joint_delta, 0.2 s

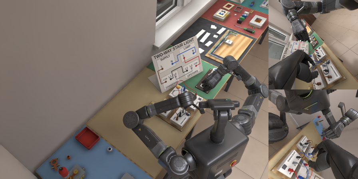R joints 72 68 -25 116 125 -93 -64, 367 -253 228, 38 15 -91, -37 93 0, 10, tips 15 29 125, 15 64 125, 6 43 74, -10 40 66, -21 39 59. L joints 104 14 -59 123 82 -91 35, 323 -66 233, 18 5 -98, -34 94 -1, 10, tips 15 -29 125, 15 -64 125, 7 -44 74, -10 -40 66, -21 -39 60. Torso joints 199. Base. Camera -217 588 1379, 55 -30 -78, -51 -86 -3

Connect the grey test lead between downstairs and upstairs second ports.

R501537556519531540471500t500500500i500500500m500500499r500500500l501500500 L529545557509583484413500t500500500i500500500m500500500r500500500l500500500 T501 B500500500
